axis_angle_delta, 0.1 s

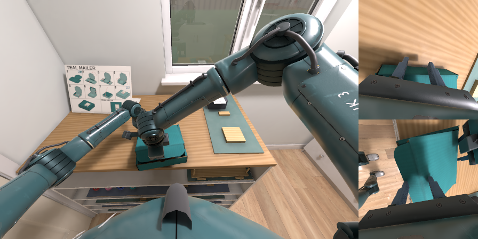R 411 77 978, 30 3 -95, 94 15 30, 50. L 615 138 894, 34 -26 -90, 15 -94 32, 50. Base. Camera 112 -1 1419, 73 -1 -68, -1 -100 0

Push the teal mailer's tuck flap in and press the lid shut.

right position: 0.0 0.0 0.0; gripper: 5.0
left position: -0.1 0.0 0.0; rotation: -0.69 -0.13 0.71 0.1
base: 0.0 0.0 0.0
